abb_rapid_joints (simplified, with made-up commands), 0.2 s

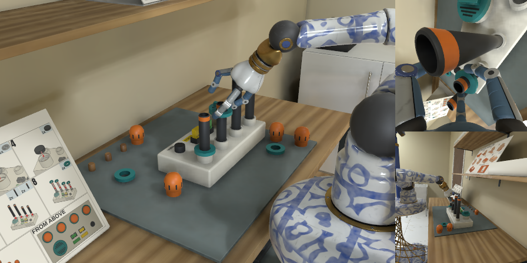R joints 102 73 96 128 -89 48 -134, 489 -188 1002, 62 8 -78, -77 24 -59, 66, tips 0 -51 147, 11 8 146, -52 29 147. Torso joints 560. Base. Camera -24 709 1433, 50 -74 -45, -84 -55 -2
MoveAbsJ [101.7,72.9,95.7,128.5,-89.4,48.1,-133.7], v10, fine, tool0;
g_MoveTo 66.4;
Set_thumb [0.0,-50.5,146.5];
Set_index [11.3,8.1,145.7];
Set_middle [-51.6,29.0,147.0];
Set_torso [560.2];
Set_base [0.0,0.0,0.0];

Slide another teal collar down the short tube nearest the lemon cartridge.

MoveAbsJ [100.9,75.3,90.9,129.7,-96.0,46.2,-131.0], v200, fine, tool0;
g_MoveTo 51.4;
Set_thumb [0.0,-50.7,146.5];
Set_index [6.3,9.0,144.0];
Set_middle [-46.8,27.5,147.7];
Set_torso [559.2];
Set_base [0.0,-0.1,0.0];
